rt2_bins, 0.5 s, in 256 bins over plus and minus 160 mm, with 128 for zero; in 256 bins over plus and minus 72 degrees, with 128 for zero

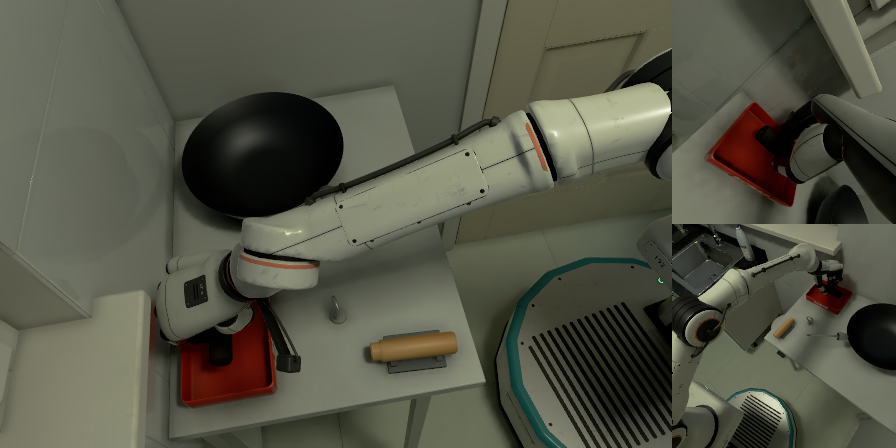R 875 -186 873, -5 -25 -97, 98 -17 0, 26, tips 21 43 176, 33 90 178, 9 91 178, -14 61 79, -31 59 72. Base. Camera 753 179 1611, -12 -53 -84, -94 33 -8

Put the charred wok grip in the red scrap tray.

0 129 126 94 128 128 127 232 127 113 134 129 136 130 129 136 131 128 128 128 128 128 128 128 128 128
